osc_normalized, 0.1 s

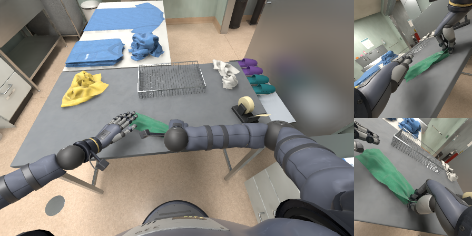R 441 -22 856, 5 5 -100, 98 -20 4, 0, tips 16 38 125, 21 52 126, 4 51 125, -13 47 122, -27 49 109. L 449 172 867, 27 -34 -90, -79 45 -41, 30, tips 55 -104 75, 26 -144 97, 4 -153 102, -18 -144 97, -40 -123 86. Base. Head -6 54. Camera 122 -7 1438, 58 -6 -81, -10 -99 0

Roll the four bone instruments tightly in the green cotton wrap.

[0.000, 0.000, 0.000, 0.000, 0.000, 0.000, 1.00, 0.000, 0.000, 0.000, 0.000, 0.000, 0.000, 0.000, 0.000, 0.000, 0.000, 0.000, 0.000, 0.000, 0.000, 0.000, 0.000, 0.000, 0.000, 0.000, 0.000, 0.000, 0.39, 0.000, 0.000, 0.000, 0.000, 0.000, 0.000, 0.000, 0.000, 0.000, 0.000, 0.000, 0.000, 0.000, 0.000, 0.000, 0.000, 0.000, 0.000, 0.000, 0.000]
